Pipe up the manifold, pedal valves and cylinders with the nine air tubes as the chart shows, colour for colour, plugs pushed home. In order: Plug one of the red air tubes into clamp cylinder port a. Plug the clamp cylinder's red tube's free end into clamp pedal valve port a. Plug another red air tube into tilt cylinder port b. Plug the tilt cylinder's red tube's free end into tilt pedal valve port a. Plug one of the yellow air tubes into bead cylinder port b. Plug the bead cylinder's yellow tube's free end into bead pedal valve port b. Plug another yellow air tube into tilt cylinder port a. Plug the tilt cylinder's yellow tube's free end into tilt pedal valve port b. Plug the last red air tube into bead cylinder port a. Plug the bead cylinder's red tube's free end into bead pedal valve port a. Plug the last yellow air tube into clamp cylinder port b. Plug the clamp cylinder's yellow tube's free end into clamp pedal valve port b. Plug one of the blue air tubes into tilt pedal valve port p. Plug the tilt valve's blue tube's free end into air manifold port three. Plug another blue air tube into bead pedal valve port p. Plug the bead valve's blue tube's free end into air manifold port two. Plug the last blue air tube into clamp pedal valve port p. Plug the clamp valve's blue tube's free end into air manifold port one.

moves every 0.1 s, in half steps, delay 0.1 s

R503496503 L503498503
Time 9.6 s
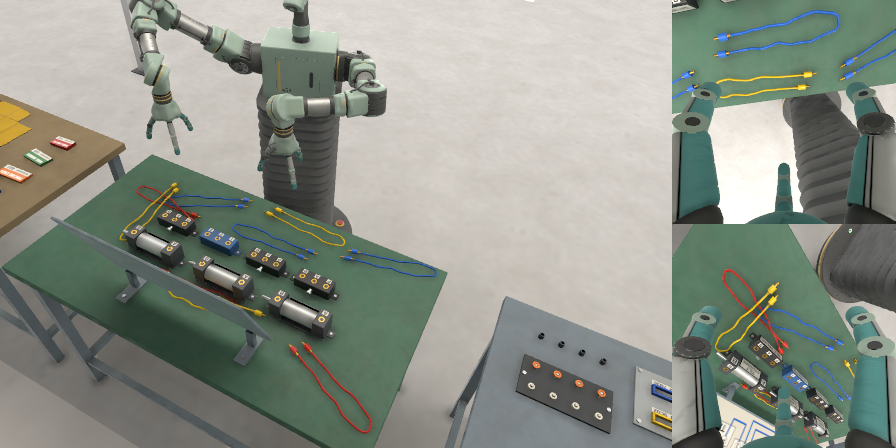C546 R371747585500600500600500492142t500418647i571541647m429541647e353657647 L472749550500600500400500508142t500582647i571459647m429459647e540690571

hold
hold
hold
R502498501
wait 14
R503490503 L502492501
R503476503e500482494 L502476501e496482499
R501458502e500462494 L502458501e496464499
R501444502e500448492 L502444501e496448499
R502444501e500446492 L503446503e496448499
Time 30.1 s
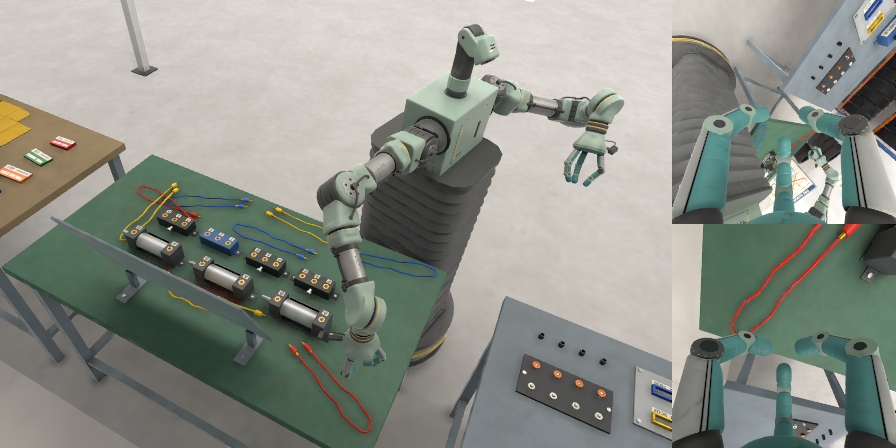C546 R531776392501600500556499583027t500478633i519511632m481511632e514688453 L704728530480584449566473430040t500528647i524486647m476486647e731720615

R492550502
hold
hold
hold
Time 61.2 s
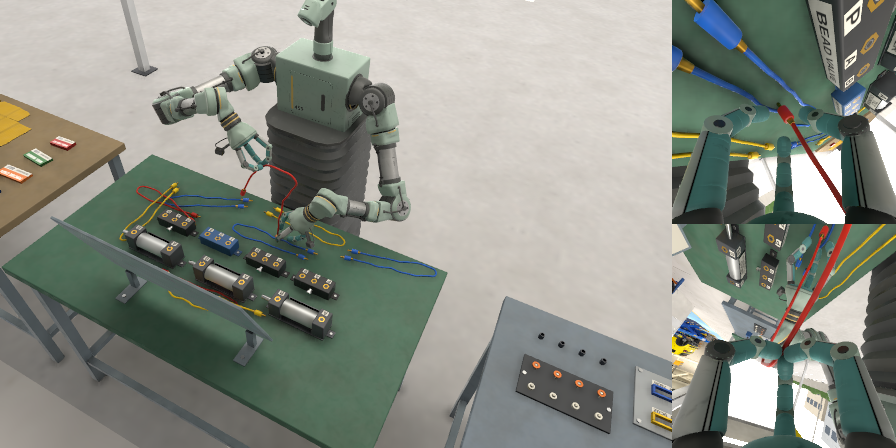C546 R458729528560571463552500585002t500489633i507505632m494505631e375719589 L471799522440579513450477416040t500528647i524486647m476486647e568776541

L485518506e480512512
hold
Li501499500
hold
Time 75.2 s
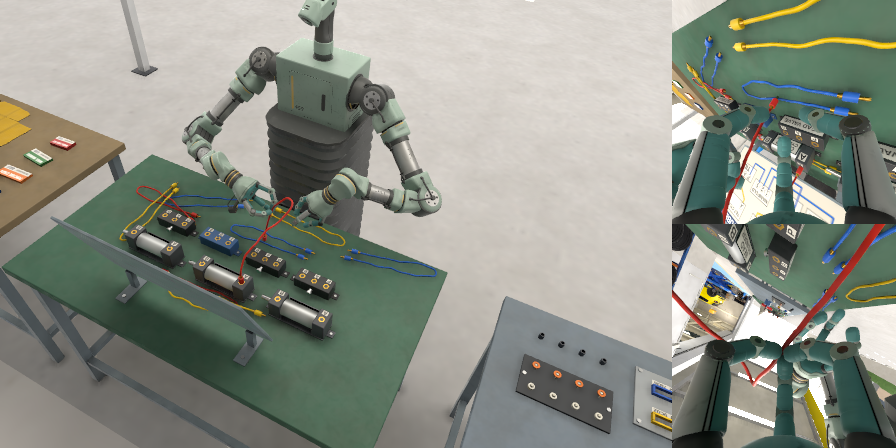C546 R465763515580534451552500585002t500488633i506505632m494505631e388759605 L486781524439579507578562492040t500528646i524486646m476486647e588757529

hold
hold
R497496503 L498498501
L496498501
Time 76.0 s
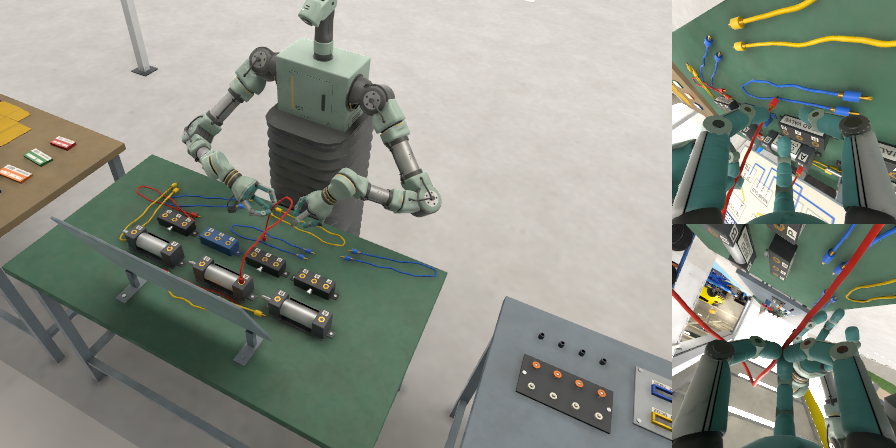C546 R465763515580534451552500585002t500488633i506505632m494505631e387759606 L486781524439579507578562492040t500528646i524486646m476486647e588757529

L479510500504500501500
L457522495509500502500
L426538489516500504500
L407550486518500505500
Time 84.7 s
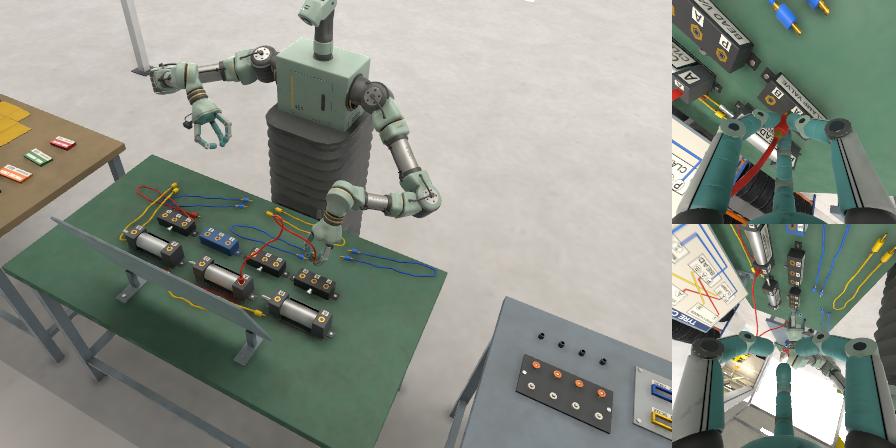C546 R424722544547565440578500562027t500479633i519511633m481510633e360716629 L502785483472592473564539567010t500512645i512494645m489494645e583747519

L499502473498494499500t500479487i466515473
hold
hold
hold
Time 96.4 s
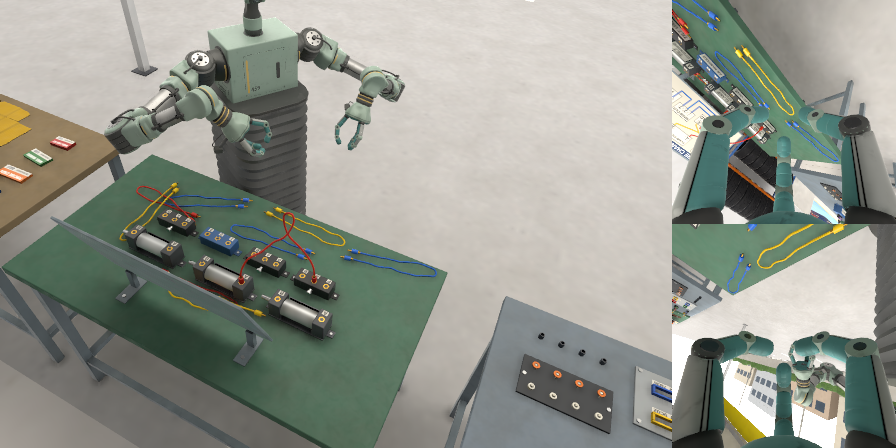C546 R455724544569572511498488599027t500479633i519511633m481510633e352713541 L525750593467584456550555568040t500528646i524486646m476486647e569737673

R376526389538560546500
R376534389534562547500
R378546390529564546500
R383558391525564545500
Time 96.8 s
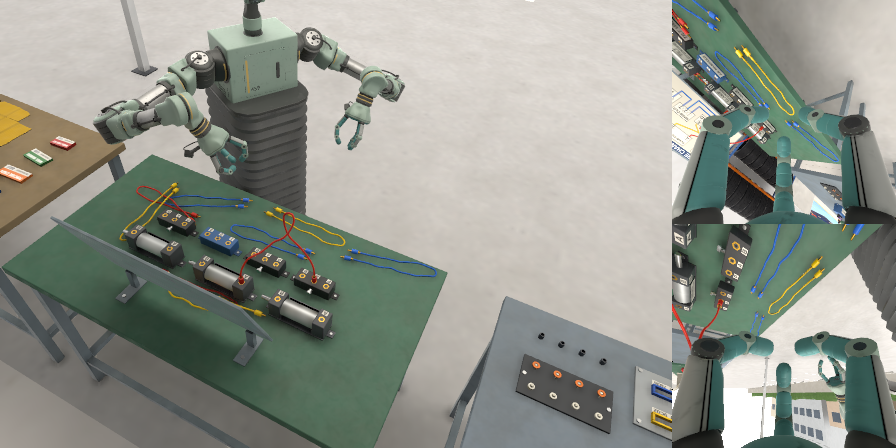C546 R438728529555583509528472592027t500479633i519511633m481510633e345707545 L525750593468584456550555568040t500528646i524486646m476486647e569737673

R386572397522564542500
R391586399518562541500
R397600406515560537500
R401610411510558537500
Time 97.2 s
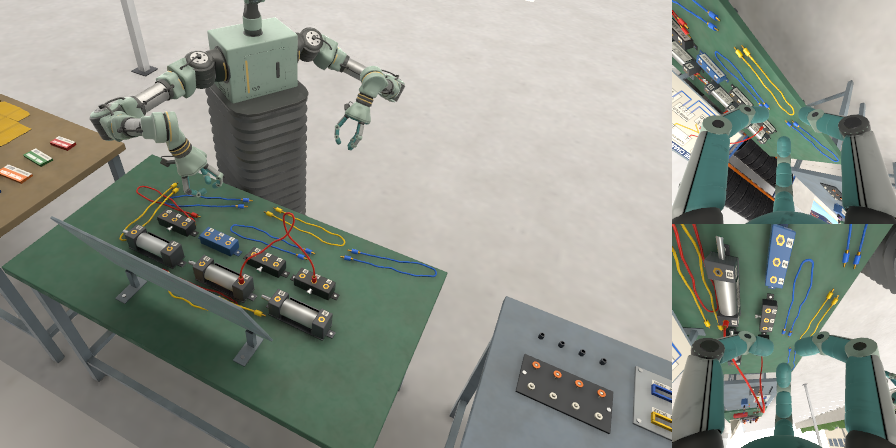C546 R417739509534594506567471568027t500479633i519511633m481510633e343706546 L525750592468584456550555568040t500528646i524486646m476486647e569737673

R406618416508556535500
R409622417503554534500
R411624419501554533500
R414624420500552531500
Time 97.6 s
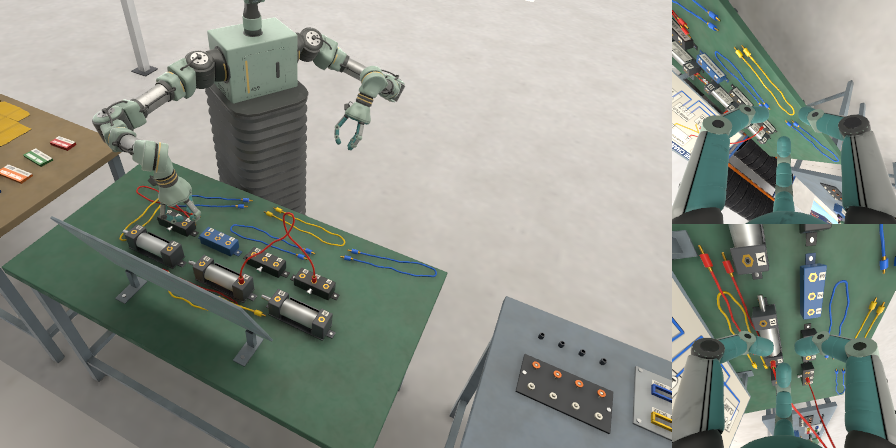C546 R404755496520598504587481546027t500479633i519511633m481510633e345709545 L525750592468584456550554568040t500528646i524486646m476486647e569737673

R426624433499544527500
R442620448498534521500
R464604468495522514500
R482584486
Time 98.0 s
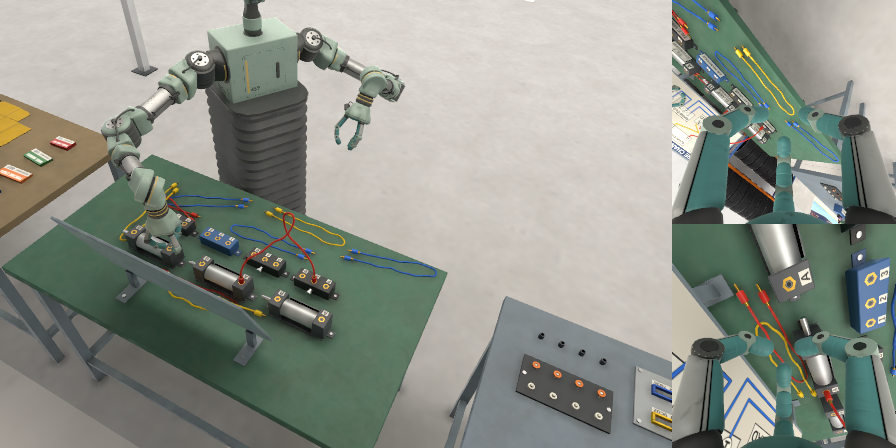C546 R389777483503600502598496518027t500479633i519511633m481510633e351715542 L525750592468584456550554568040t500528646i524486646m476486647e569737673

R493552498
R499526502
hold
hold
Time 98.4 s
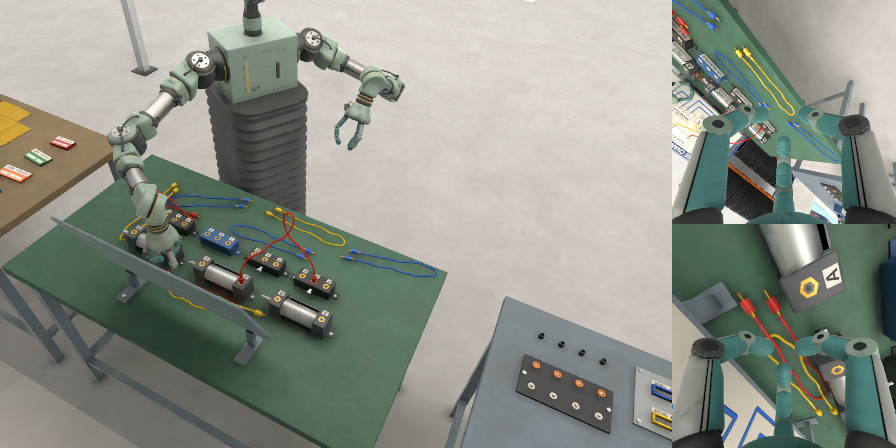C546 R387788480500600500599500513027t500479633i519511633m481510633e353720542 L525750592468584456550554568040t500528646i524486646m476486647e569737673

hold
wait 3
R501494504
hold
hold
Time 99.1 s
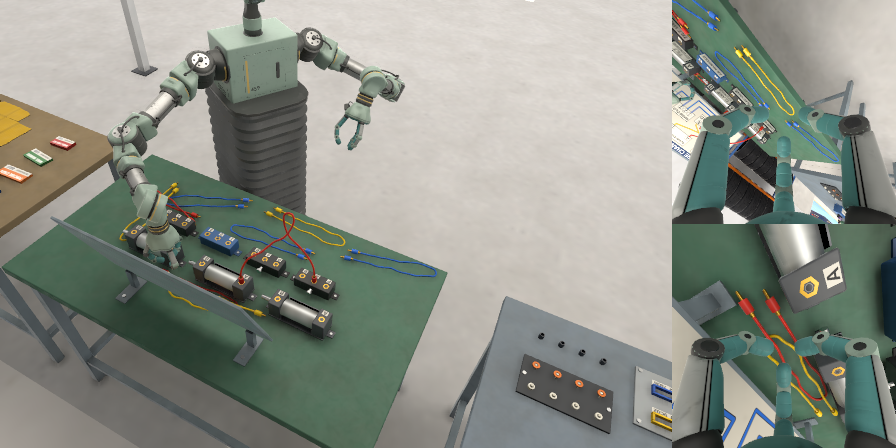C546 R387789480500600500599500513027t500479633i519511633m481510633e353721542 L525750592468584456550554568040t500528646i524486646m476486647e569737673

hold
hold
R503522503
R502546501
R503570503
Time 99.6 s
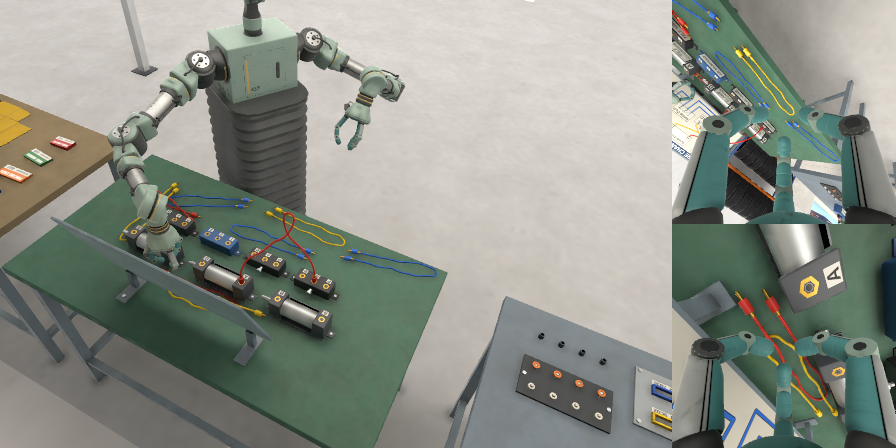C546 R387790480500600500599500513027t500479633i519511633m481510633e353721542 L525750592468584456550554568040t500528646i524486646m476486647e569737673

R501578502
R501574502
R499566502
R499556502
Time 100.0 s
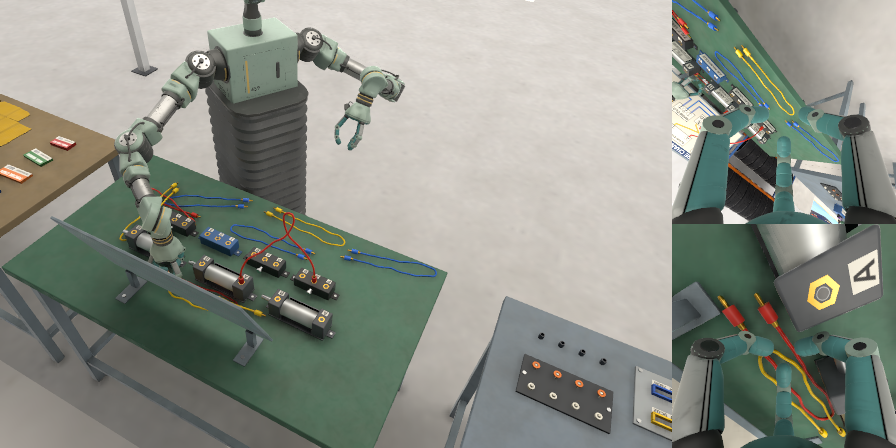C546 R387802480500600500599500513027t500479633i519511633m481510633e356727542 L525750592468584456550554568040t500528646i524486646m476486647e569737673

R499548504
R501532504
hold
R501504502
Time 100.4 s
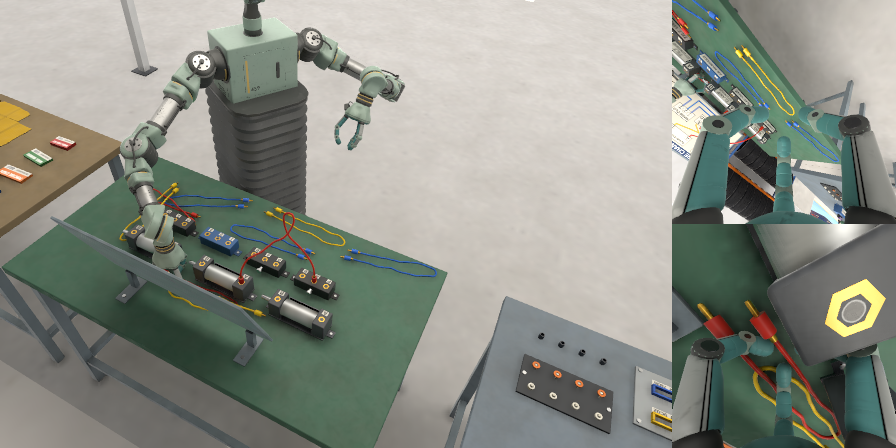C546 R387809480500600500599500514027t500479633i519511633m481510633e359731543 L525750592468584456550554568040t500528646i524486646m476486647e569737673

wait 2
Rm499501500
Rt500504500i496498500m503499500
R499504504t500505500m504498501
R499508504i496497500
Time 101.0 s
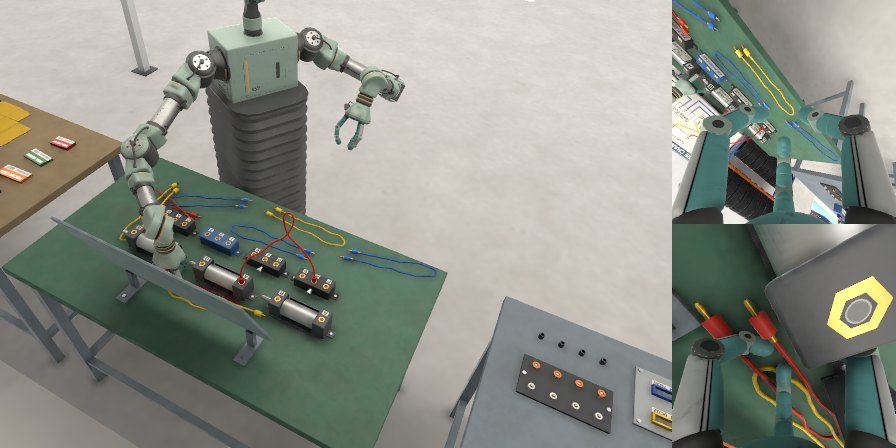C546 R387810480501600499599500513026t500479633i519511633m482510632e359731543 L525750593468584456550555568040t500528646i524486646m476486647e569737673

Rt500504500i496497500m504498500
Rt500504500i496498500m501500500
R497508505502500501500i496498500
Rt500504500i496498500
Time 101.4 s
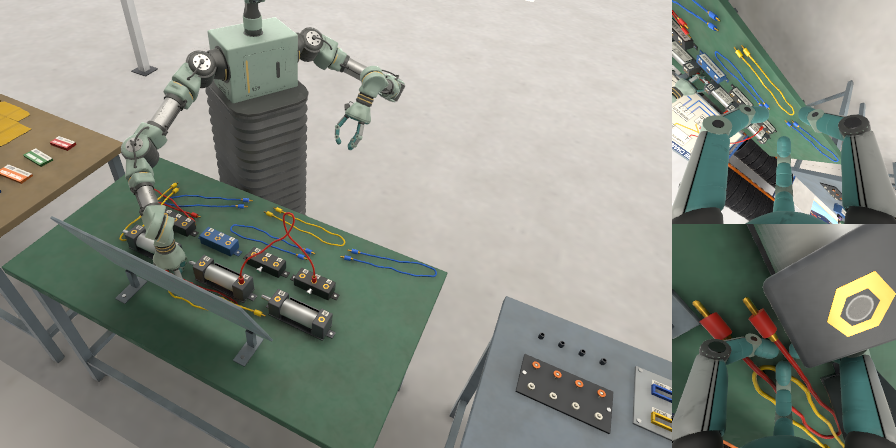C546 R388810480501600499599499513016t500485632i513507632m484508633e359731543 L525750593467584456549555568040t500528646i524486646m476486647e569737673

R497508505t500504500i496498500
Ri496497500
Rt500504500i496497500
Rt500499500
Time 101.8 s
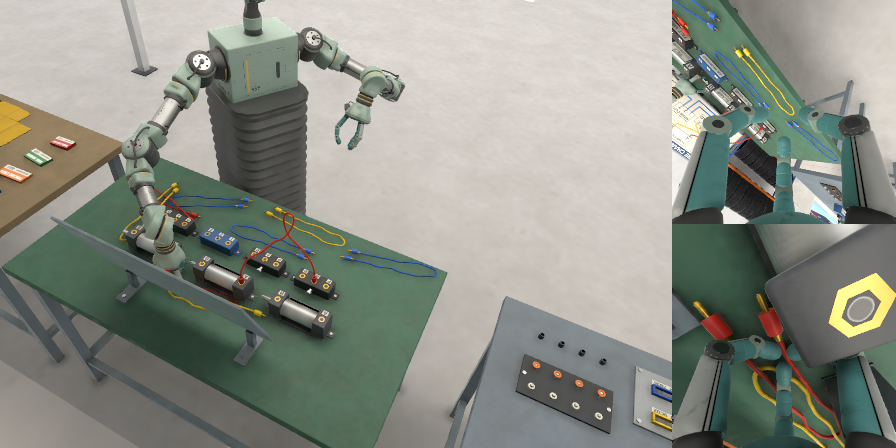C546 R387810480501600499599499513012t500488632i510507633m484509632e360732543 L525750593467584456550555568040t500528646i524486646m476486647e569737673

Rt500501499i499498499m501499499
Rt500503498i496496497m505498498
Rt500505497i495496496m506497497
hold
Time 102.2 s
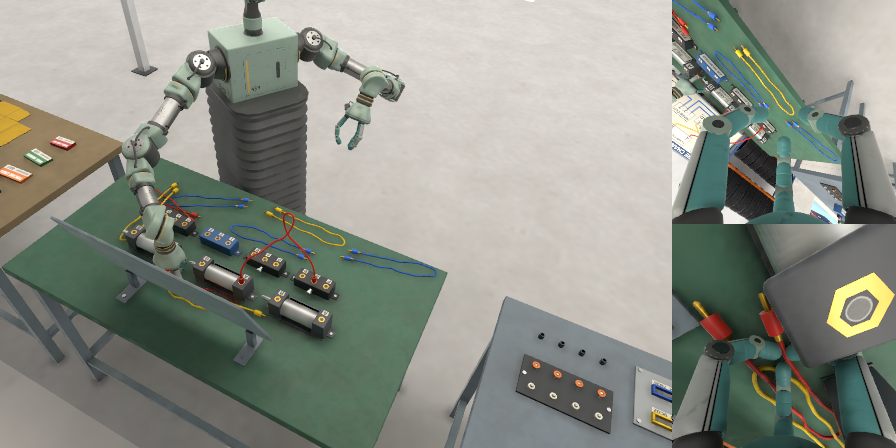C546 R388810480501600499599499513011t500488632i509506632m484509632e360732543 L525750593467584456549555568040t500528646i524486646m476486647e569737673

Rt500504498
hold
R498504507
R498490507
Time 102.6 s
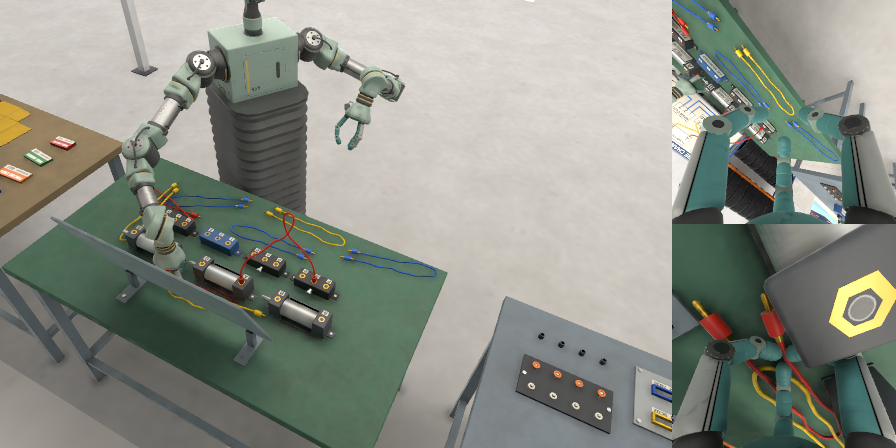C546 R388810480501600499599499513010t500489632i508506632m484509631e360732543 L525750593467584456550555568040t500528646i524486646m476486647e569737673

R495468505
R493442504
R492416500
R488402501
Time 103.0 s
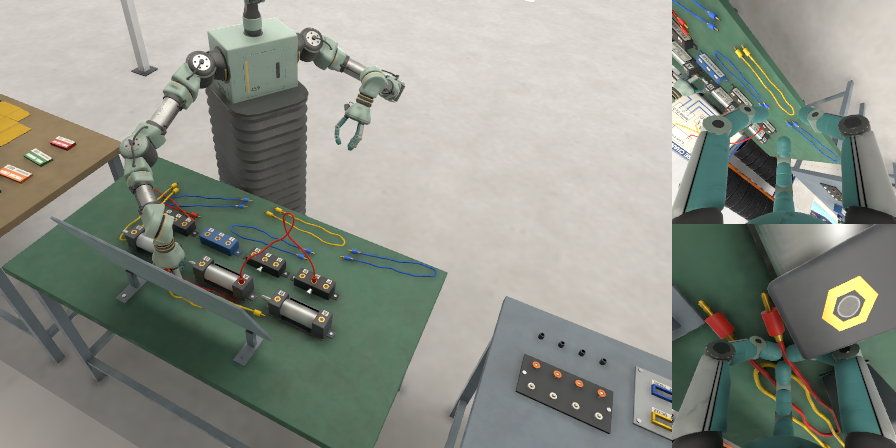C546 R387807480500600500599500513009t500489632i508506632m485508631e358730543 L525750592467584456550554568040t500528646i524486646m476486647e569737673

R479400506
R459416516
R439438525
R421462536
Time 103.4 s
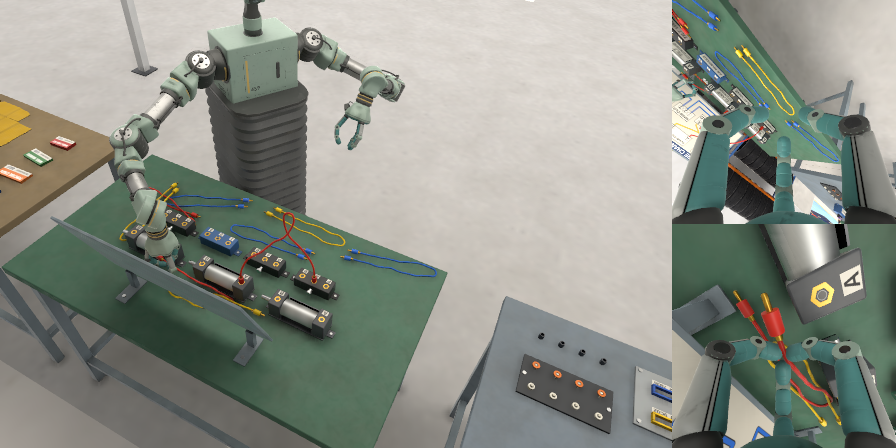C546 R385794480500600500599500513008t500490632i508506632m486507631e352722543 L525750592468584456550555568040t500528646i524486646m476486647e569737673

R410480543
R405490547m504499498
R403496548
R405496547
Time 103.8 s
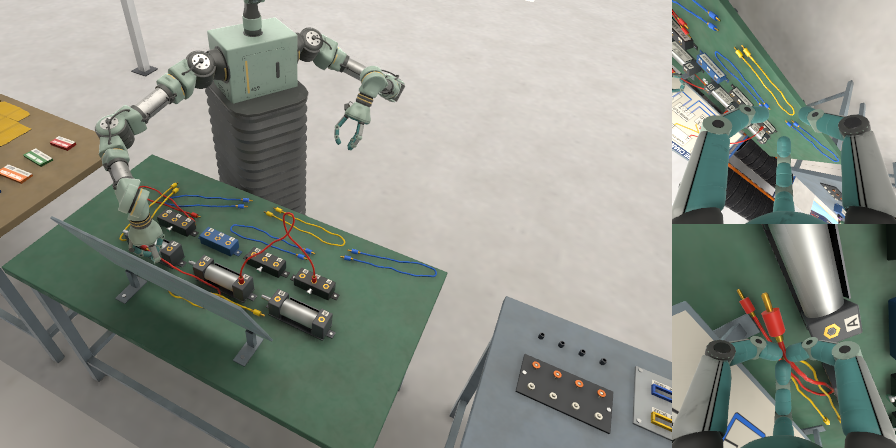C546 R371789486500600500599500513008t500490632i508506632m486507631e341717549 L525750592468584456550554568040t500528646i524486646m476486647e569737673

R405496547t500504498
R405496547
R403496548
R405496547
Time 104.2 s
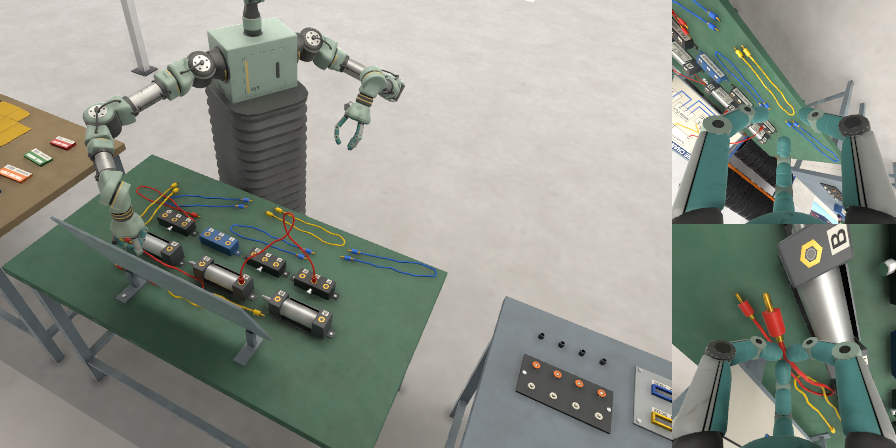C546 R356789493500600500599500513008t500490632i508507632m486507631e330712557 L525750592468584456550554568040t500528646i524486646m476486647e569737673

R405496547i495495496
R405496547
R403494548
R403496548
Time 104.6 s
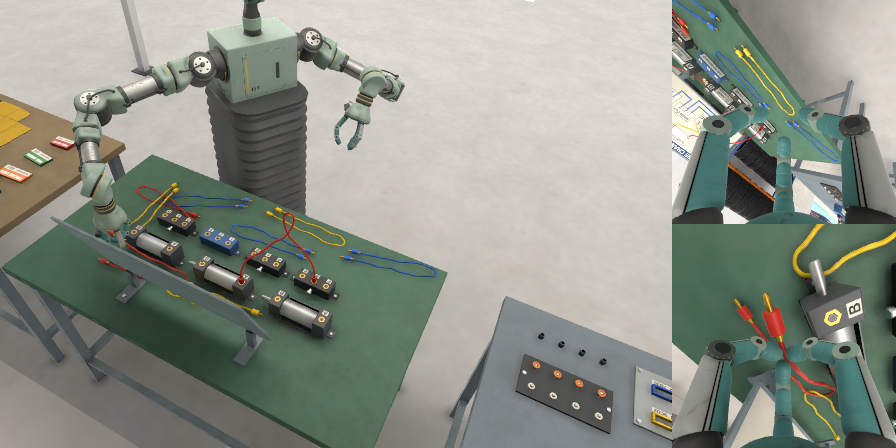C546 R341789500500600500599500514008t500490632i508507632m486507631e323705564 L525750592468584456550554568040t500528646i524486646m476486647e569737673

R403498548
R405504547
R406510549
R409520548
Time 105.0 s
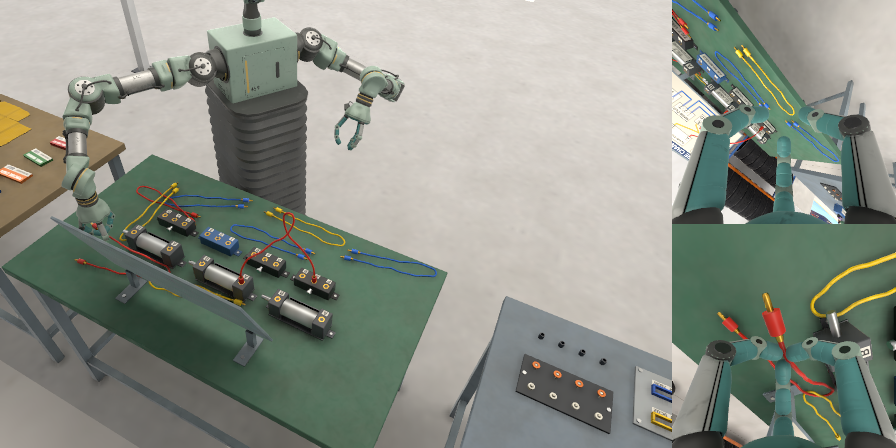C546 R327789506500600500599500514008t500490632i508507632m486507631e319698569 L525750592468584456550554568040t500528646i524486646m476486647e569737673

R409528548
R411532547
R411534547
R413534547
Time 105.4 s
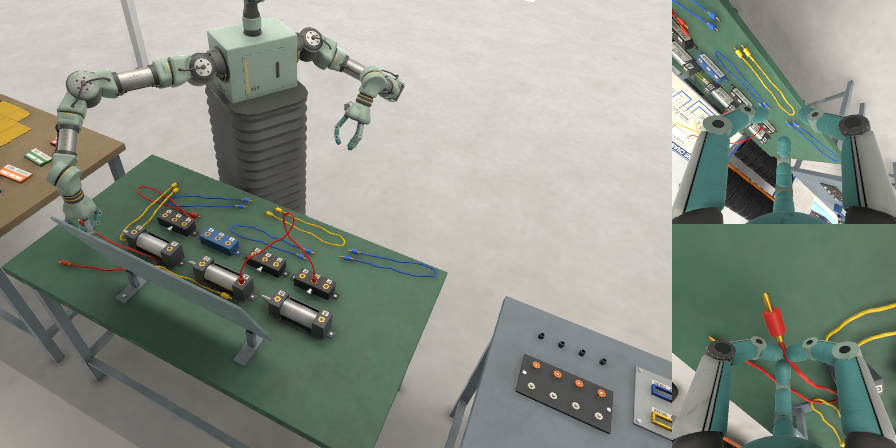C546 R311793514500600500599500514008t500490632i508507632m486507631e317695572 L525750592468584456550554568040t500528646i524486646m476486647e569737673

R413534547
R422534542
R435534535
R455532525
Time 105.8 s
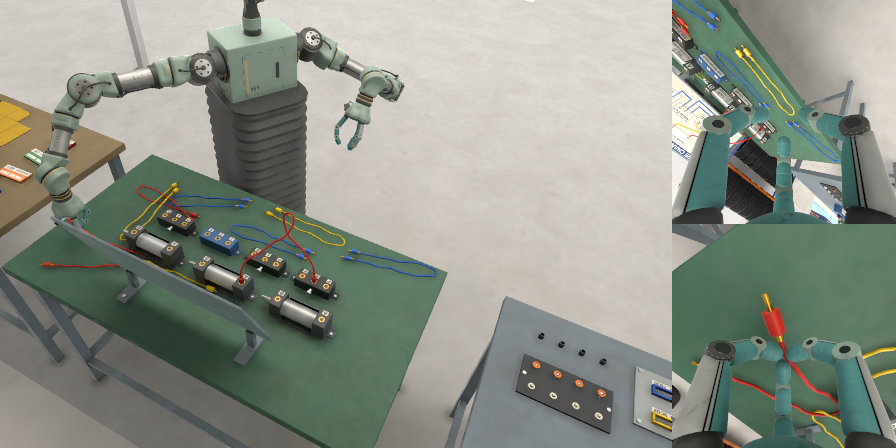C546 R297800520501600500599499513008t500490632i508507632m486506631e317697572 L525750592467584456550555568040t500528646i524486646m476486647e569737673

R471530516
R486530510
R493530506
R497522505
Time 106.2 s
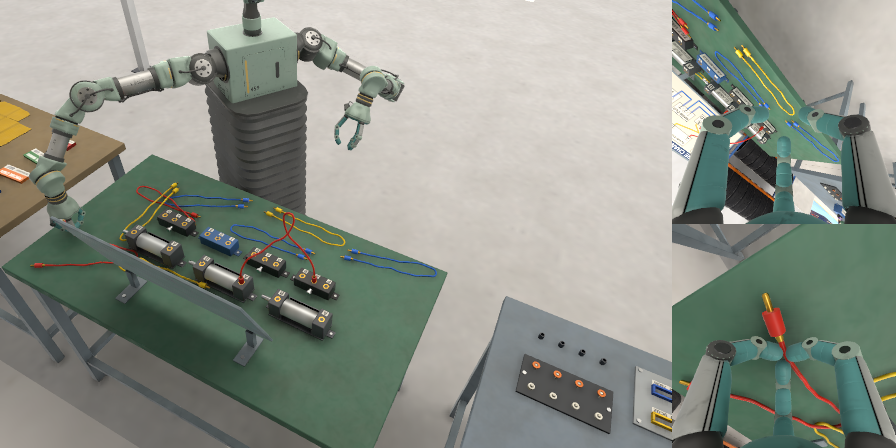C546 R292805523501600500599499513008t500490632i508507632m486506631e318701571 L525750592468584456550554568040t500528646i524486646m476486647e569737673

hold
hold
hold
hold
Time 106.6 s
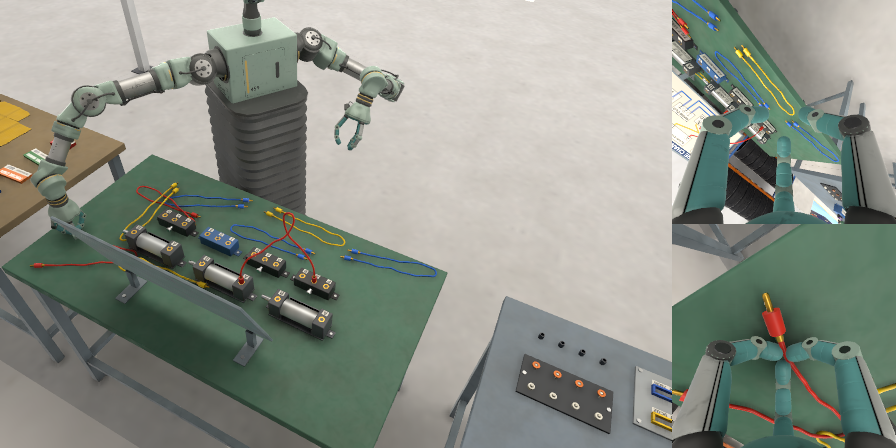C546 R291808523500600500599500513008t500490632i508507632m486506631e319704570 L525750592468584456550554568040t500528646i524486646m476486647e569737673

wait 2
Rt500500499i499497498m502500499
Rt500493500i506501500m498503501
Rt500489500i510504500m495504501
Rt500490500i510504500m494505502
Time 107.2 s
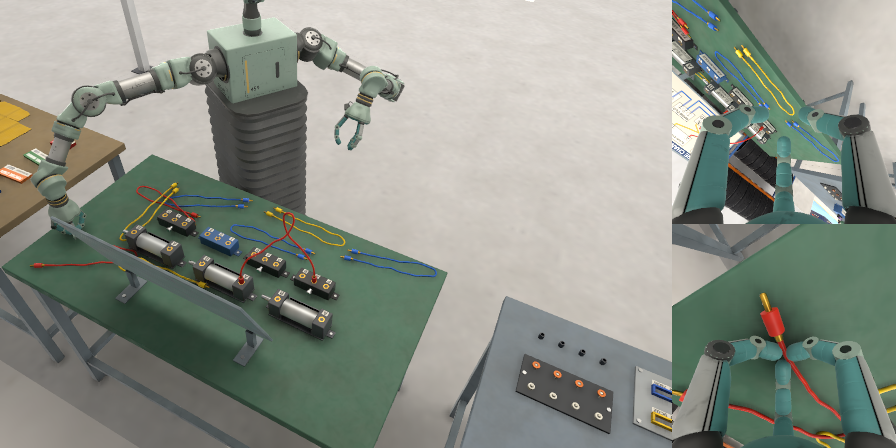C546 R291808523500600500599500513008t500489632i509507632m487506631e319704570 L525750592468584456550554568040t500528646i524486646m476486647e569737673

hold
Ri503502501m498501501
hold
hold
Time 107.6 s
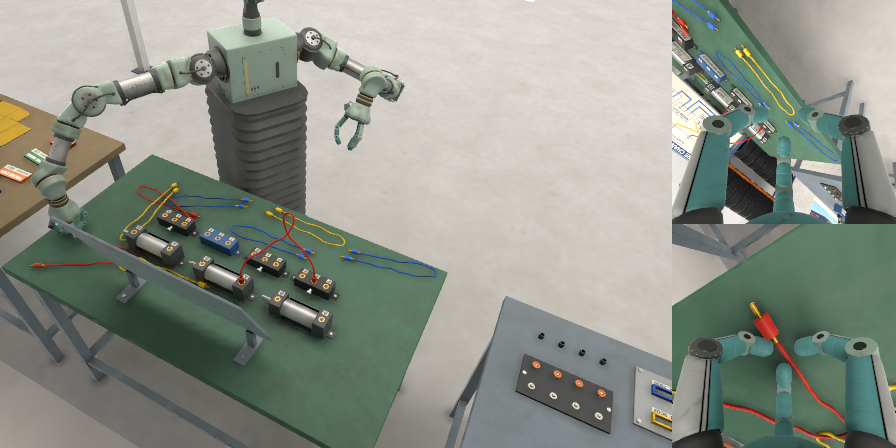C546 R291808523500600500599500513027t500478632i519510632m481511632e319704570 L525750592468584456550554568040t500528646i524486646m476486647e569737673

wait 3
R501496502
R501488502
R501480502
R501472502
R501468504
R504464501
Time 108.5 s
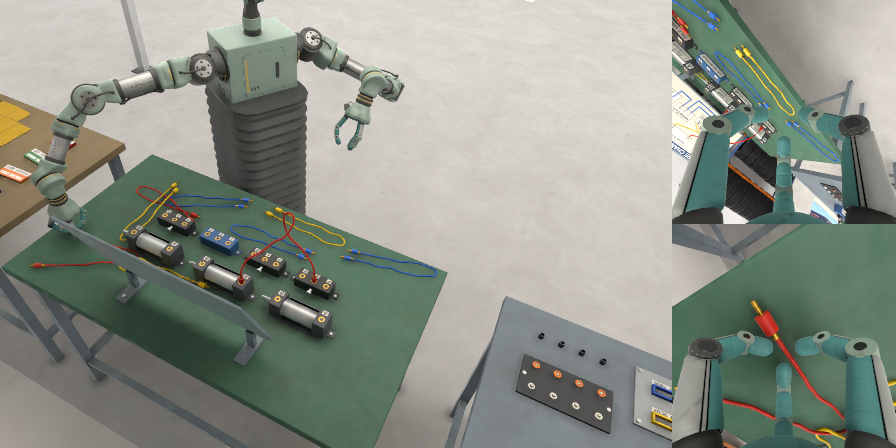C546 R291807523500600500599500514028t500478632i519511633m481511633e318702570 L525750592468584456550554568040t500528646i524486646m476486647e569737673

R510458499
R517440493
R528422490e487452528
R536406486
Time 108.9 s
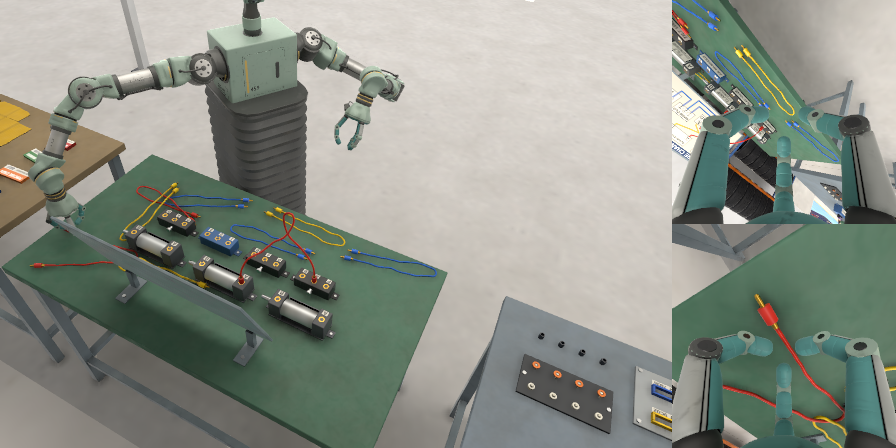C546 R292801523500600500599500513028t500478632i519511633m481511633e317698572 L525750592468584456550554568040t500528646i524486646m476486647e569737673

R539400483
R536410486
R528428488
R519454493
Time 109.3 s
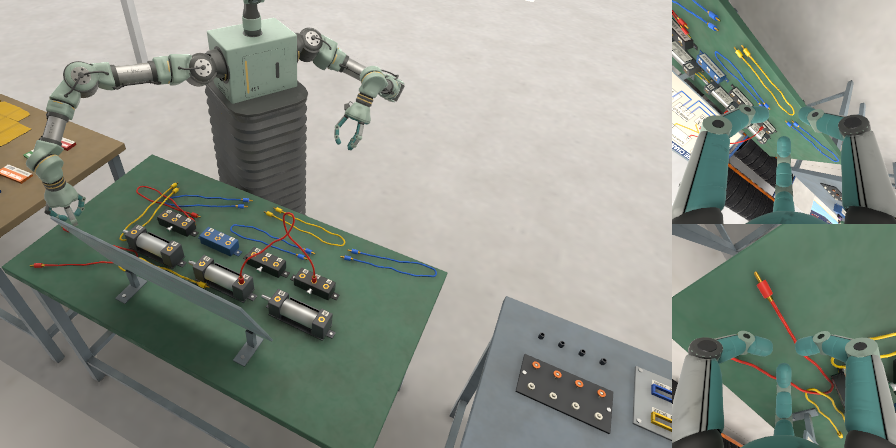C546 R297788520500600500599500513028t500478632i519511633m481511633e315689577 L525750592468584456550554568040t500528646i524486646m476486647e569737673

hold
hold
hold
hold
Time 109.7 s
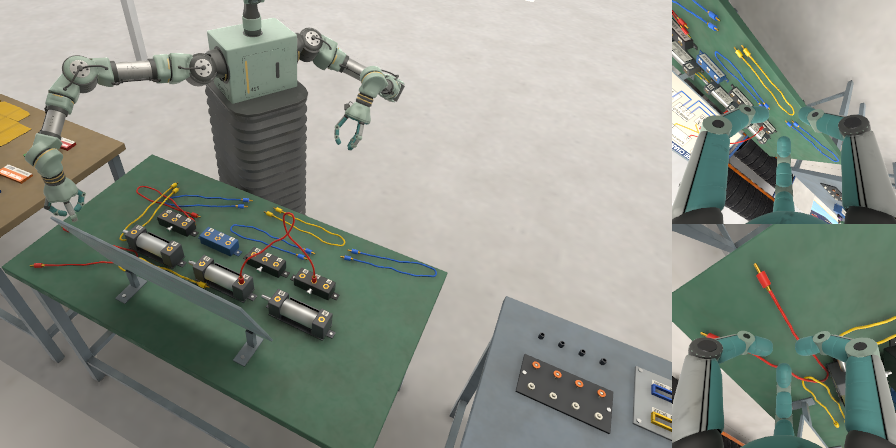C546 R300781519500600500599500513028t500478632i519511633m481511633e315686578 L525750592468584456550554568040t500528646i524486646m476486647e569737673

L501498504496510495500
L501498502490522488500
L501498502484536481500
L500498500480548474500
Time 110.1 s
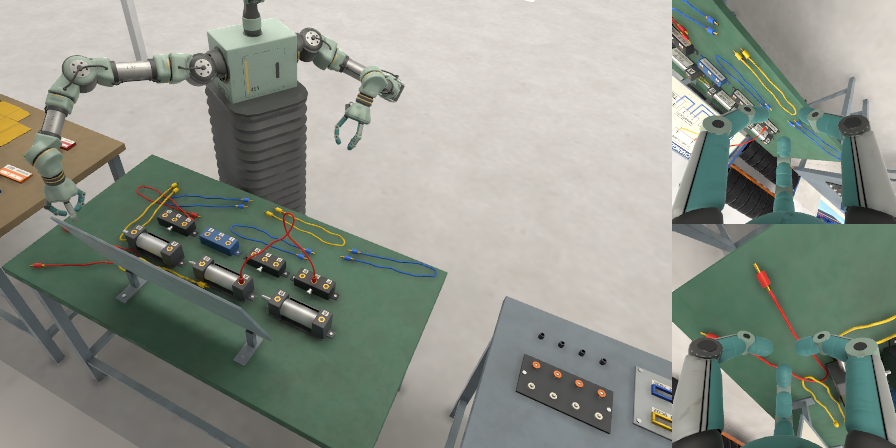C546 R300781519500600500599500513028t500478632i519511633m481511633e315686578 L525750592468584456556554563040t500528646i524486646m476486647e569737673

L498498501477558471500
R503496503500498500500 L498498501476564467500e487522483
R506496498500488500500 L499498502474566466500
R510494491498474501500 L501498502473568464500
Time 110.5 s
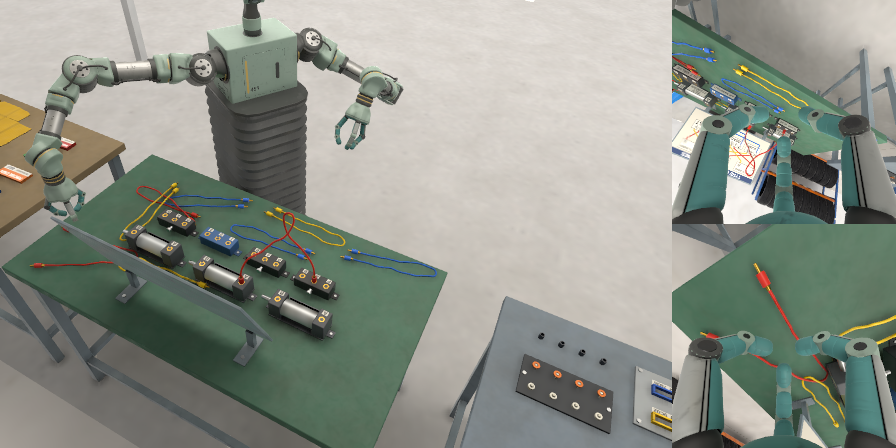C546 R300781519500600500599500514028t500478632i519511633m481511633e315686578 L524750592467584456579549535040t500528646i524486646m476486647e567739671

R516494481498456501500 L501498502473568464500
R522492475497440503500 L500498500473568464500e484524481
R526492468497428503500 L500498500474568466500
R528490465497422503500 L500498500474568466500
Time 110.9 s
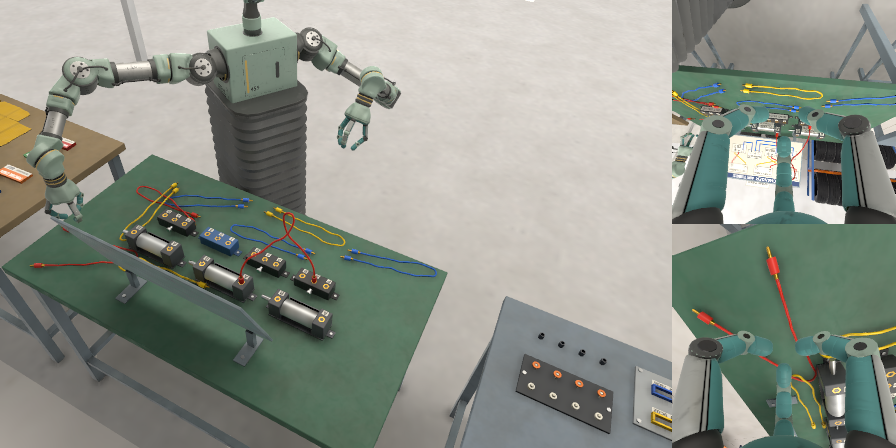C546 R303780515500600499593501537028t500478632i519511633m481511633e315687577 L524750592468584456594534497040t500528646i524486646m476486647e565742669

R528490465497418503500 L500498500471568464500
R530490465497416505500 L498498501471568464500e482524480
R531492462497416505500 L498498501471568464500
R532496460497416505500 L498498501473568464500
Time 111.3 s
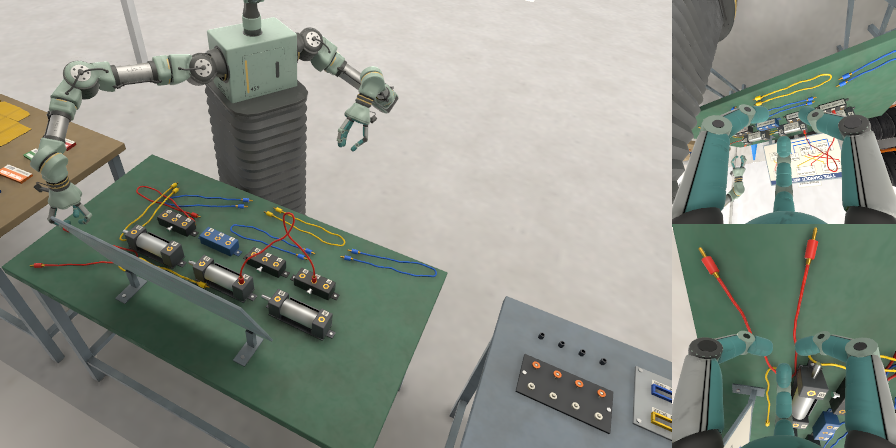C546 R307779510499600498572503570028t500478632i519511633m481511633e316689574 L524750591468584456591516463040t500528646i524486646m476486647e563746667

R535502455497416505500 L500498500473568464500e481522476
R537508453498416507500 L500498500474568466500
R539512448498416507500 L500498500476562467500
R541516447498418507500 L499498502477556471500
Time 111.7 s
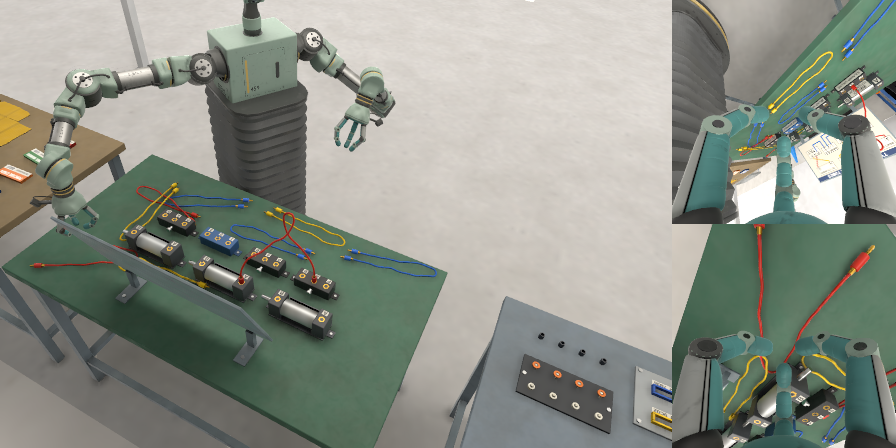C546 R313780502497600495528505596028t500478632i519511633m481511633e318694571 L524750591467584456568489428040t500528646i524486646m476486647e560749664

R540518450500424506500 L501496502481544476500
R536520457500432506500 L499496502487534483500
R525530470499452504500
R516536483499470502500 L501498502496510495500
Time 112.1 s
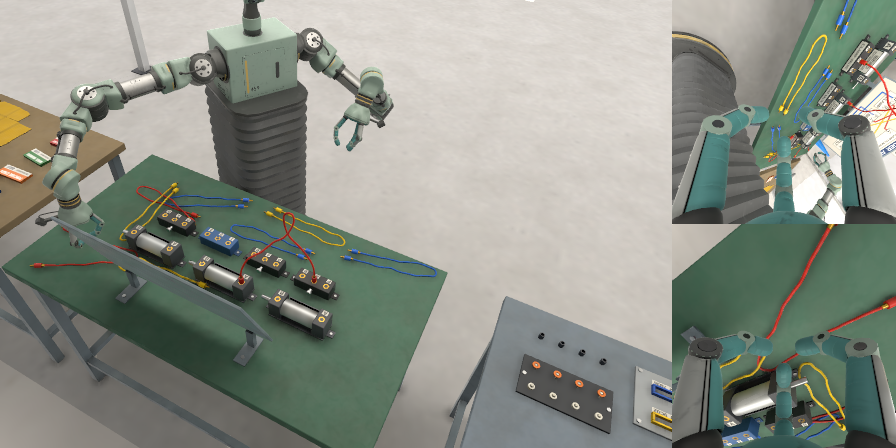C546 R318783494496600494487506599028t500478632i519511633m481511633e322703566 L524750591468584456547474416040t500528646i524486646m476486647e559751662

R507530494
L501498504
hold
R501500504
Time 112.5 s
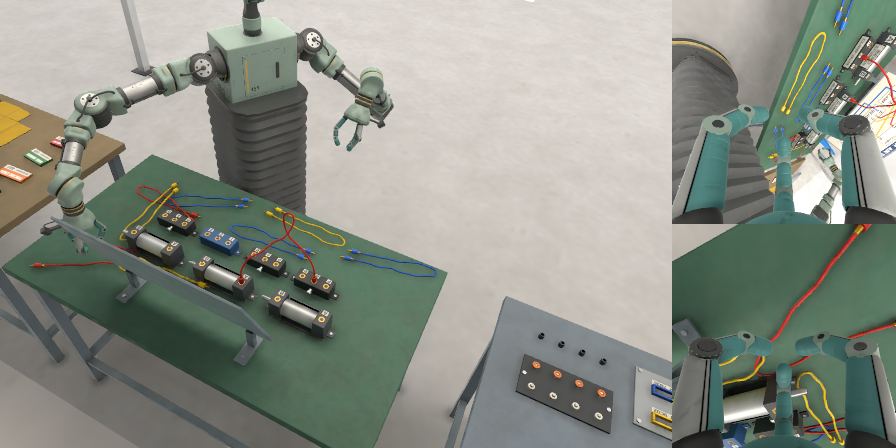C546 R320788492496600493478506597028t500478632i519511633m481511633e324707563 L524750590468584456544473415040t500528646i524486646m476486647e558751662

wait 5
L501498504
L504498505
hold
hold
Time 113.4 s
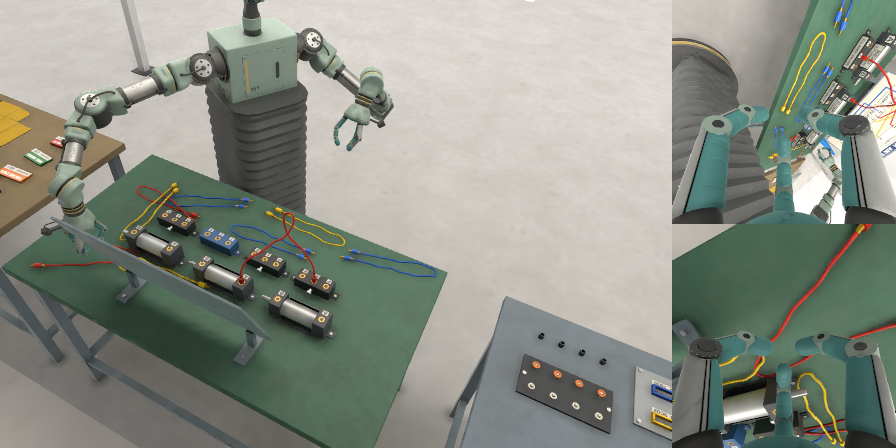C546 R320789492496600493478506597028t500478632i519511633m481511633e324708563 L524750591468584456544473415040t500528646i524486646m476486647e558751662

hold
hold
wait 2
Re502498493
hold
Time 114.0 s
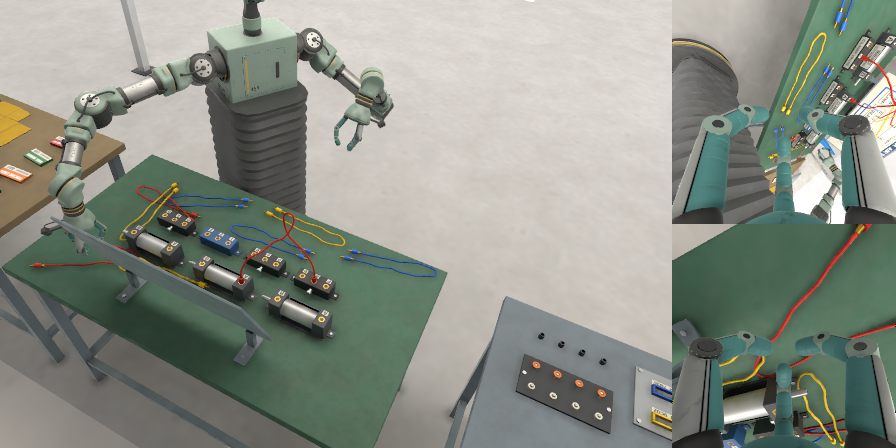C546 R320789492496600493478506597028t500478632i519511633m481511633e324708563 L524750591468584456544473415040t500528646i524486646m476486647e559751662

hold
Re504494493
Le494506493
Re504496493
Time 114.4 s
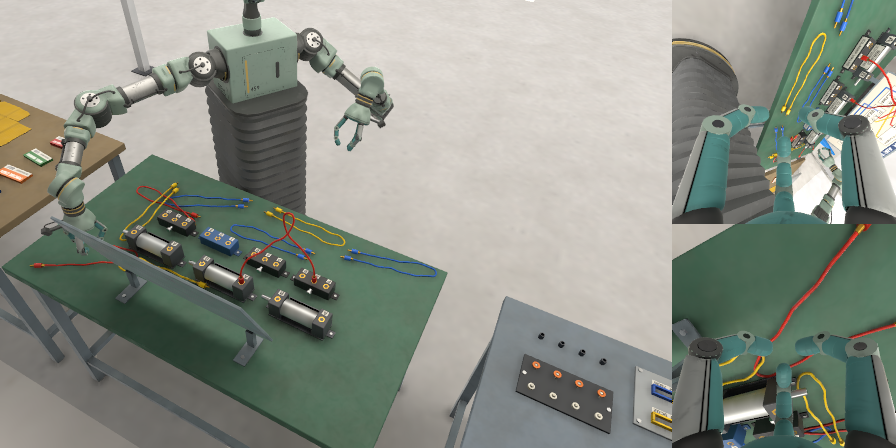C546 R320789492496600493478506597028t500478632i519511633m481511633e324707563 L524750591468584456544473415040t500528646i524486646m476486647e558751662

hold
R501496502
Re502500493
Re504498493
